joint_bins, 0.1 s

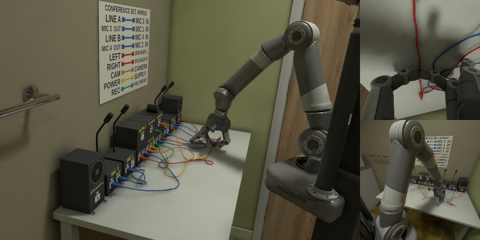R joints -10 14 2 125 -25 35 -10, 532 63 22, 22 -9 -97, 88 44 16, 0, tips 0 -12 159, 30 107 171, 0 7 161, -30 94 177. Torso joints 563. Camera -430 1059 574, 74 -60 -30, -61 -79 7

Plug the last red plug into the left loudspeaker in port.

130 124 131 133 131 124 123 0 128 128 128 128 128 128 128 128 128 128 128 128 128
